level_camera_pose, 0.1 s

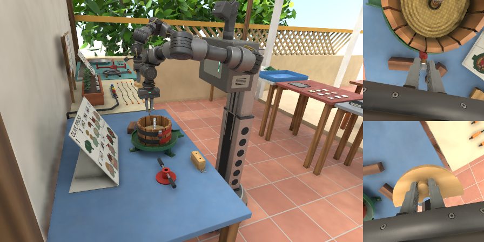R -275 389 1449, -1 100 0, -3 0 100, 20. L -159 465 1120, 0 100 0, -93 0 -37, 14. Base. Camera 1471, 2 43 90, 100 -5 0
R431597612499600500497500600020 L460616530500600500407500463014 B500500500

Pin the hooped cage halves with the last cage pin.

R431597612499600500497500600000 L460620530500600500407500463000
